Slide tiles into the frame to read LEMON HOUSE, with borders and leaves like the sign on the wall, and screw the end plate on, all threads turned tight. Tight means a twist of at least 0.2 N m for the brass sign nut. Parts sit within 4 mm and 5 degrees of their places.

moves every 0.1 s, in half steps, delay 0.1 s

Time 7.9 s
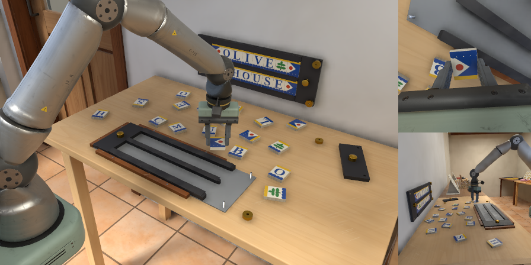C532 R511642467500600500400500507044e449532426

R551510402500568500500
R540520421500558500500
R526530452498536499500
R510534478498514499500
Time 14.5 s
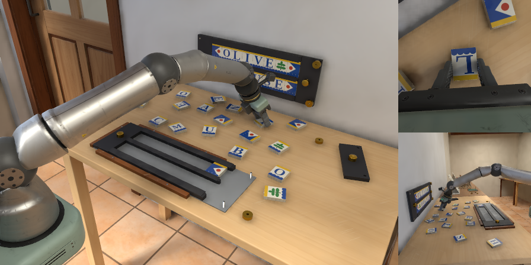C532 R553655528541588523549500413044e472577449

R498464499500502500500
R493444485500514500500
R487436469500530500500
R478454441500554500500
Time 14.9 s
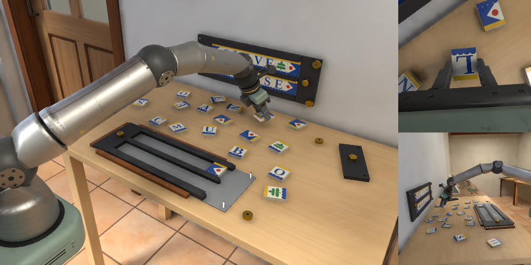C532 R552646526543588520542500409044e471572448

R469482415499578502500
R463494402499592502500
R461498398497598501500e466470513
R462500396497598501500e476482510
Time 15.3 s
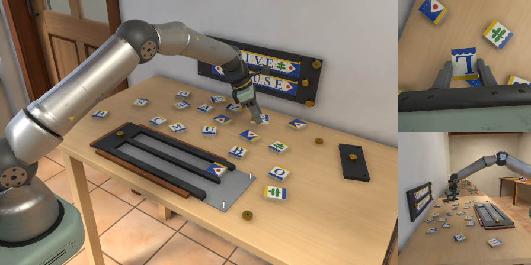C532 R545641507546588493482501402044e461558449

R462502396497598501500e484492509
R461500398499598502500
R461502398499598502500
R460502397499598502500
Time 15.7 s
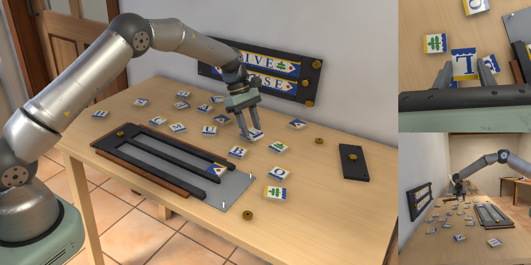C532 R538641487532588466426501433044e458555450

R460500397499598502500
R462500396499596502500
R463502399499596502500
R464508407499588502500
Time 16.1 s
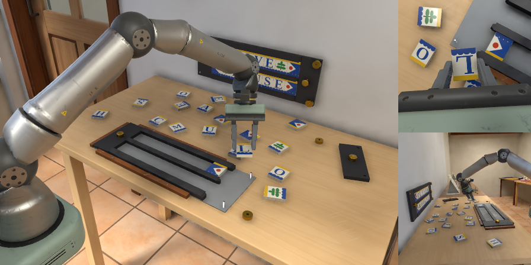C532 R528641461496588454401501510044e460553445

R471518422501574503500
R483540451501548503500
R492560477500522500500
R496554495
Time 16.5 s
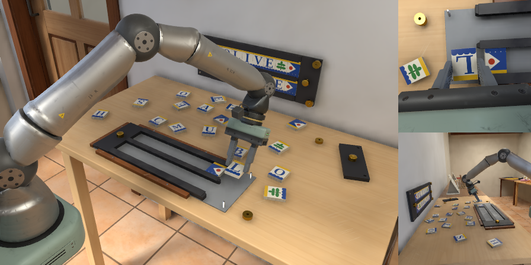C532 R523648447474588461416500555044e464552438

R498532499500502500500
R500514500
hold
hold
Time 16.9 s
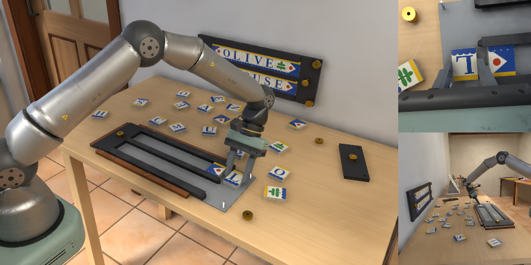C532 R522654446474588461417500556044e467556439

R485500511500498500512
R467500523
R454498531500500500500
R449500535
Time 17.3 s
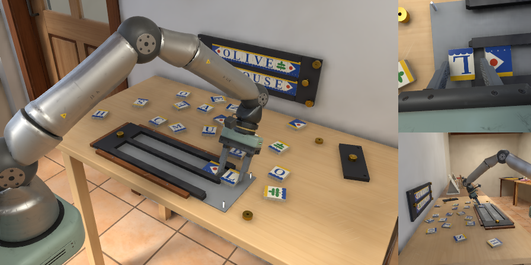C532 R517654450474588461417500556056e465554440

R451500532
R460500526
R481498514
R494500505
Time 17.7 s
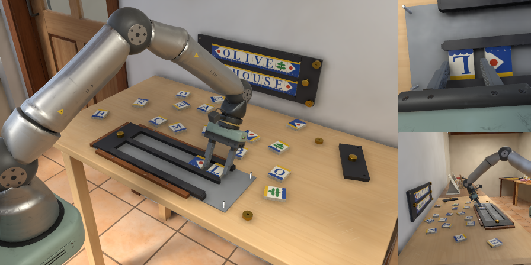C532 R508654456474588461417500556056e459550443

hold
hold
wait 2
R501482498
R501460503500498500500
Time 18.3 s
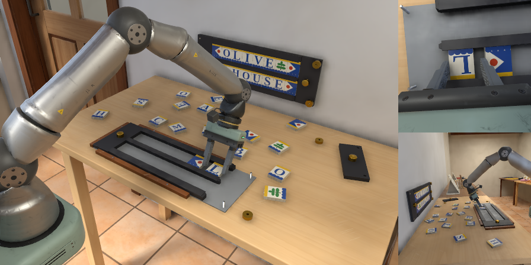C532 R508654456474588461417500556056e459550443

R501444520500488500500
R502442543496474502500
R504462578493454503500
R504486610492436502500
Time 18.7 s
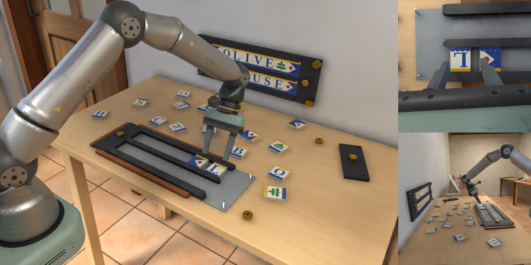C532 R508643461477588458412500547056e455546444

R504500624491428503500
R504502627490426500500
R506502625491426499500
R503500626491424499500
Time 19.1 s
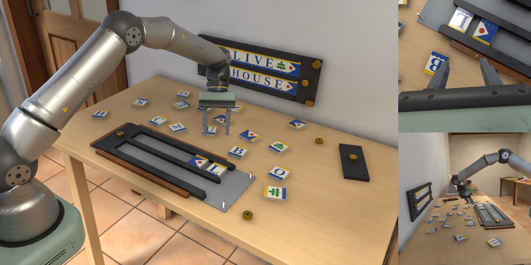C532 R509642487502584446400500496056e451556458

R506502625491424496500
R507502627492424494500
R507502627495424494500
R506500625496426492500
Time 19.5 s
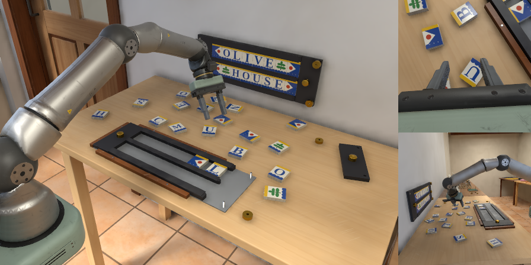C532 R510642515534580451419499442056e444567471

R506500625496426492500
R507502627497424491500
R508502625498424489500
R506500625500424490500
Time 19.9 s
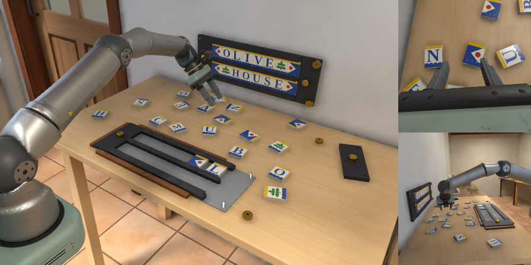C532 R511642543560576475463499407056e438575478

R505506615501430491500
R506512597503442492500
R504524561502464494500
R503530527502482497500
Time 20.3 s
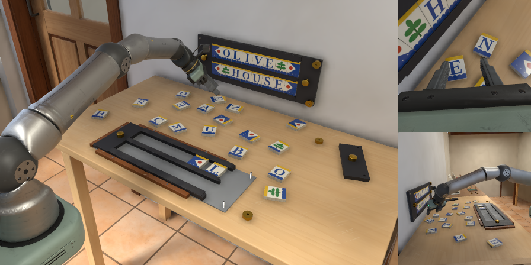C532 R512643568569572509513499401056e437582481

R503522509
hold
R500502500
hold
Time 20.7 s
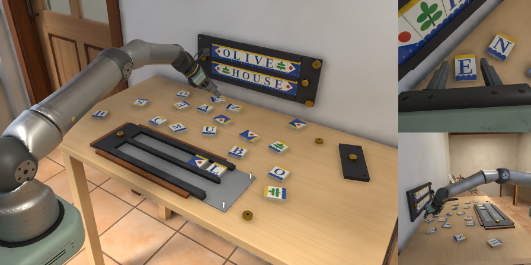C532 R512647572569570515521500402056e437585482

R500502500
R500516500
R500528500
R500534500
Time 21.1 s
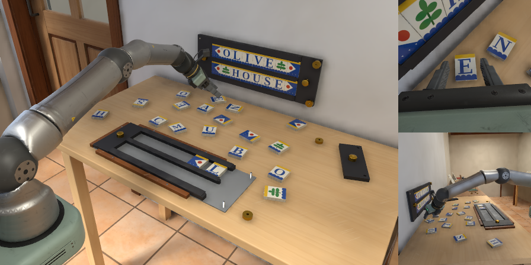C532 R512648571569570515521500402056e437586482

R499530502
R500518500
R500506500
hold
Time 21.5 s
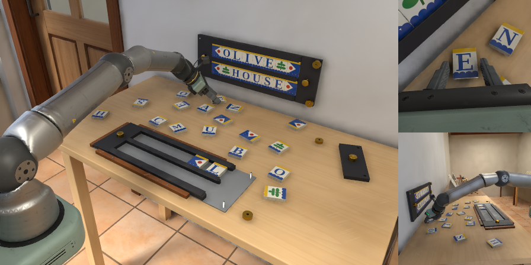C532 R512655572569570515521500402056e437589483

hold
R500500500500500500460
R500500500500500500460
R500500500500500500460
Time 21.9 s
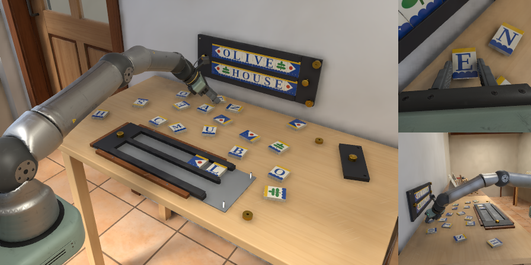C532 R512655572569570515521500402044e437589483

R500500500500502500490
R500496500500500500490
R500480500500500500490
R501458496500500500500
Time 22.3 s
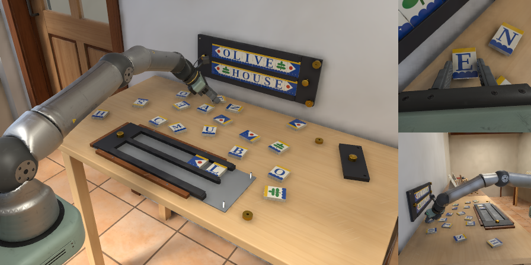C532 R512654572569570515521500402044e437589483

R503444475500496500500
R505438450500492500500
R506458424499486502500
R506486404499482502500
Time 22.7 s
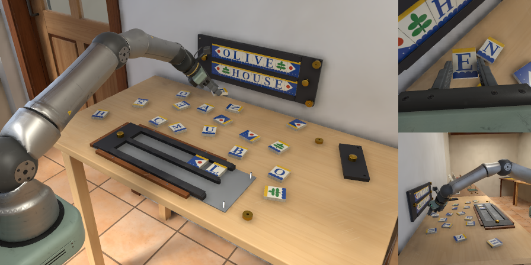C532 R513642564569570518525500403044e437573478

R509498389500482500500
R508500376500480500500
R507504388499482502500
R504504420499486502500e492456463
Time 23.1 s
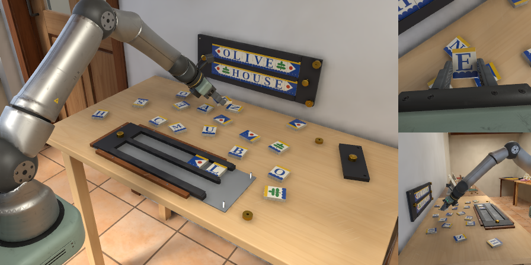C532 R515641539565570529540501408044e434549464

R503504446497490501500e492474477
R504502452497492501500
R503500453500492500500
R503500451500492500500e482482490
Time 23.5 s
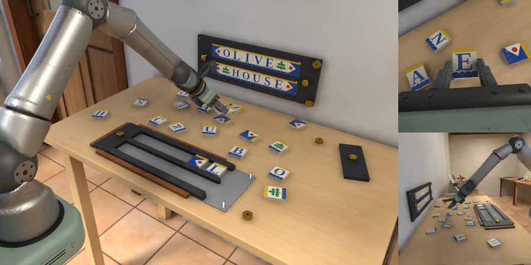C532 R516641526562571534547500412044e431542458

R502502445499492502500e525474457
R507502441499492502500e556470429
R506500446500490500500e558474423
R504498449501490498500
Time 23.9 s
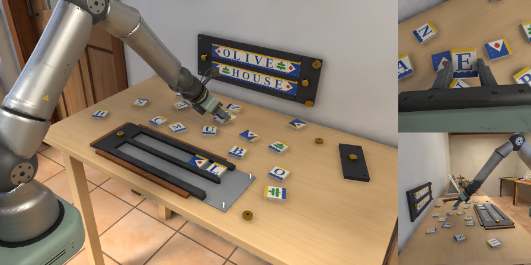C532 R517642514560571537553500415044e435536450

R504498442500490500500
R506500424500486500500
R507500412500484500500
R508498411502484501500
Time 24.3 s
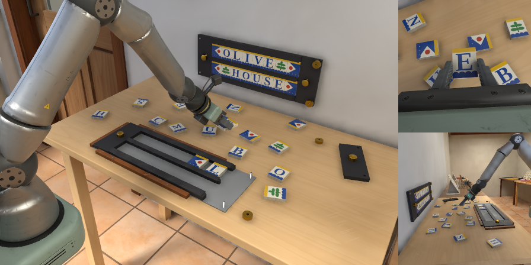C532 R518642498557571542560499420044e445532432

R505500419502484501500
R507502422500484500500
R506502424499486502500
R505502419499486502500
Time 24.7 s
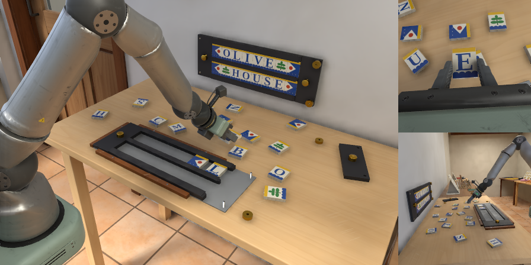C532 R519642480551571549569500428044e453530409

R509500414500484500500
R509498409503484499500
R509500399502482501500
R509508392500482500500
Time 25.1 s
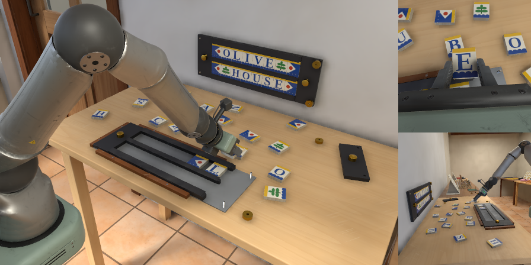C532 R521642461545571555577500437044e458535381

R508532418500486500500
R504556456502492501500
R503556482
R502540494e523540477
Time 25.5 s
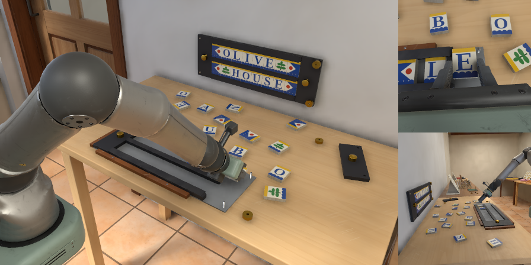C532 R522650446539571559583501444044e459545359

R500520500e514524487
R500506500e505506496
Re500498500
hold
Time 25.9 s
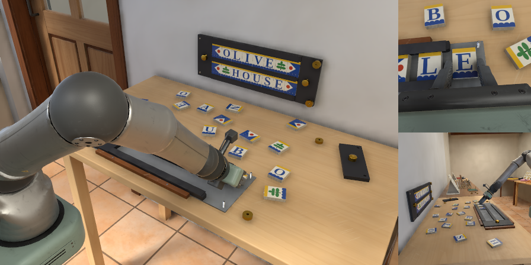C532 R522654446539571559583500444044e463551356

R499500502500500500512
R486498510
R469498520
R455500530e503508495
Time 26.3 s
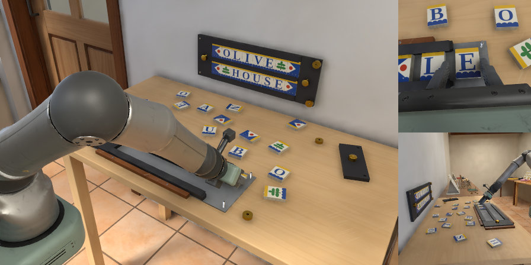C532 R520653447539571559583500444056e463551356

R448500537e508518488
R451500532e510520490
R460500526e510520490
R477500516
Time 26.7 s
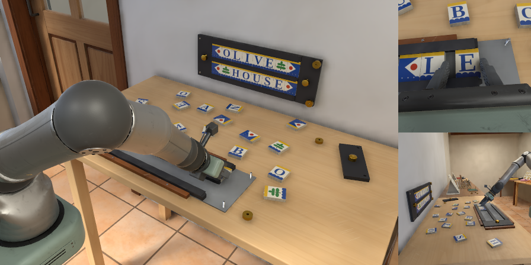C532 R509653454540571558583500444056e464553354

hold
R499500502
hold
R500498500
R500482500
R499462502500502500500
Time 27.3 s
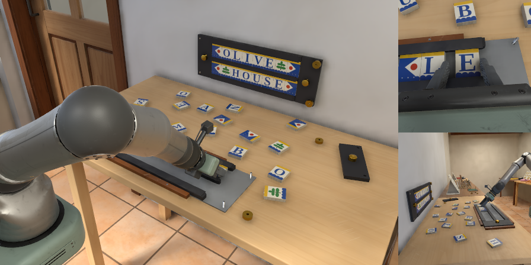C532 R507653456539571559583500444056e465555354

R490450518495516504500
R481448538489534509500
R473466559485552514500
R467488569484564520500e486442658
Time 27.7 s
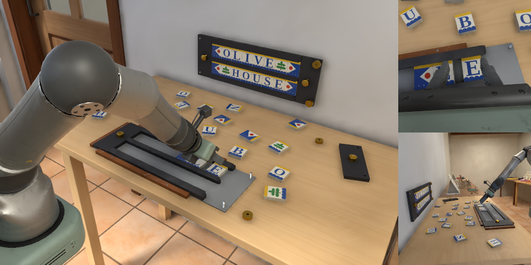C532 R505643460544574550575501433056e458539366

R463496579484574523500e513484643
R453498589487584530500e540522632
R446502599491594538500e550546632
R441504603496596541500e546558627
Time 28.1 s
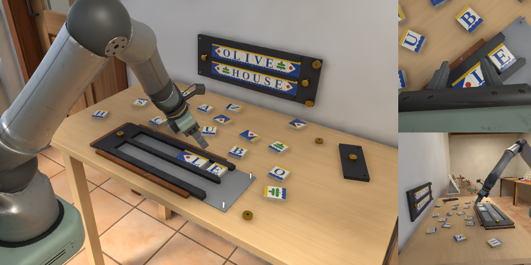C532 R497641477547587515527502404056e460535398

R441502603503596541500e536562613
R444502602511596540500e527558594
R446506599518592534500e518550573
R453512589521584526500e510540553
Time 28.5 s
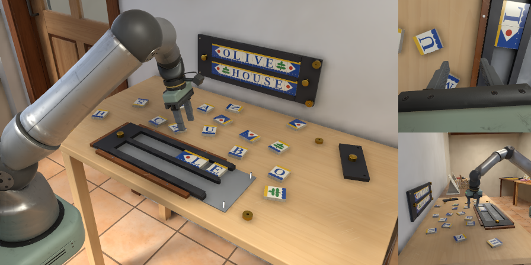C532 R484641500518598491453501412056e468547423

R464522570519568518500e507530536
R479534541512538511500
R493536517507514505500
R499522504
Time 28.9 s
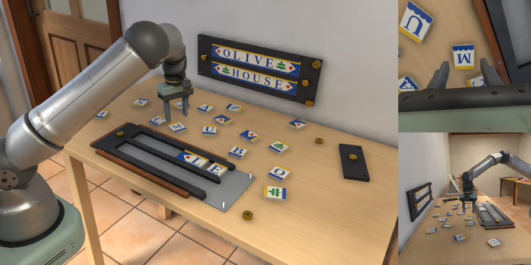C532 R476646515500600499417500445056e470555432

hold
R500500500500500500500
hold
R500504500
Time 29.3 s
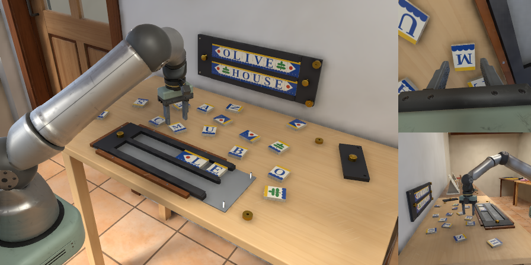C532 R476649516500600500416500446056e470556433

R501516498
R503530499
R502534501
R500530500
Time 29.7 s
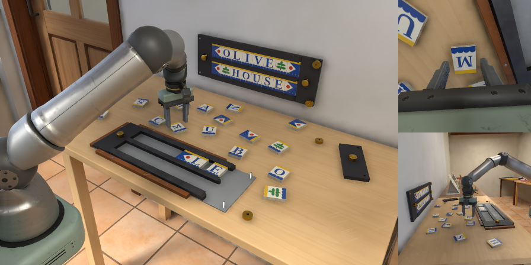C532 R476653516500600500416500446056e471558433

R500516500
hold
hold
R500500500500500500460
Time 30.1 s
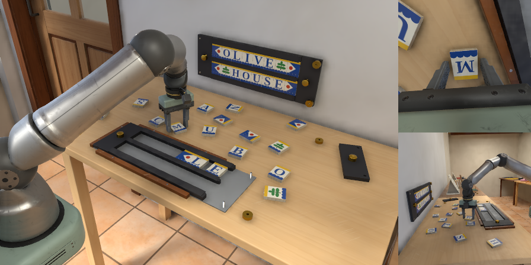C532 R476657516500600500416500446056e472559435

R500500500500500500460
R500500500500500500490
R500500500500500500490
R500494500500500500490
R500478500
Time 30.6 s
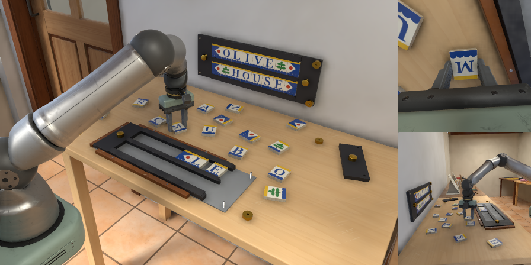C532 R476657516500600500416500446044e472559435

R503458495500502500500
R511438484500508500500e492468470
R522432464500518500500e493462454
R543454435500532500500
